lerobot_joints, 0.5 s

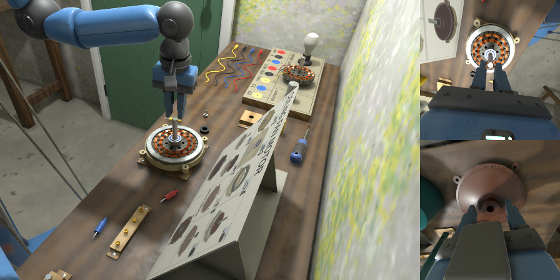R joints 52 22 57 0 -79 -25, 373 -588 853, 0 0 -100, -45 -89 0, 64. L joints -21 3 101 0 -104 91, 428 84 952, 0 0 -100, -94 33 0, 20. Torso joints 832. Base. Camera 402 -531 1395, 15 74 -65, 99 -13 8
{"right_j1.pos": 51.9, "right_j2.pos": 22.0, "right_j3.pos": 56.9, "right_j4.pos": 0.1, "right_j5.pos": -79.2, "right_j6.pos": -25.1, "right_grip.pos": 68, "left_j1.pos": -20.6, "left_j2.pos": 2.7, "left_j3.pos": 101.1, "left_j4.pos": 0.0, "left_j5.pos": -103.8, "left_j6.pos": 91.2, "left_grip.pos": 21, "t1.pos": 832.2, "forward.pos": 0.0, "left.pos": 0.0, "turn_left.pos": 0.0}

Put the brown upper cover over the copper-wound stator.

{"right_j1.pos": 52.0, "right_j2.pos": 22.3, "right_j3.pos": 55.3, "right_j4.pos": 0.1, "right_j5.pos": -77.7, "right_j6.pos": -25.1, "right_grip.pos": 26, "left_j1.pos": -20.6, "left_j2.pos": 2.8, "left_j3.pos": 101.0, "left_j4.pos": 0.0, "left_j5.pos": -103.8, "left_j6.pos": 91.2, "left_grip.pos": 21, "t1.pos": 832.2, "forward.pos": 0.2, "left.pos": 0.0, "turn_left.pos": 0.0}
